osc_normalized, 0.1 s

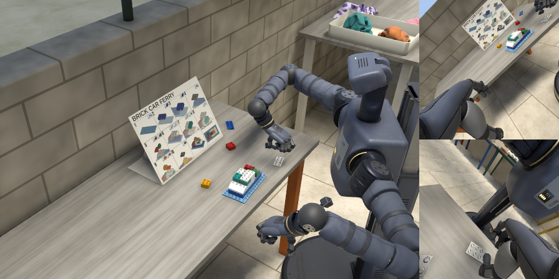R 313 -188 57, -2 1 -100, -96 29 2, 18, tips 17 24 106, 17 70 108, 7 44 75, -10 40 66, -21 39 59. L 356 419 162, 0 0 -100, -77 64 0, 77, tips 15 -1 124, 24 -93 125, 6 -92 125, -10 -41 66, -21 -40 60. Base. Camera 472 1349 1177, 7 -82 -57, -100 -9 0

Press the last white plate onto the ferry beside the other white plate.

[-0.002, -0.002, -0.002, 0.000, 0.000, 0.000, 0.62, 0.000, 0.000, 0.000, 0.000, 0.000, 0.000, 0.000, 0.000, 0.000, 0.000, 0.000, 0.000, 0.000, 0.000, 0.000, 0.000, 0.000, 0.000, 0.000, 0.000, 0.000, -0.59, 0.000, 0.000, 0.000, 0.000, 0.000, 0.000, 0.000, 0.000, 0.000, 0.000, 0.000, 0.000, 0.000, 0.000, 0.000, 0.000, 0.000, 0.000]
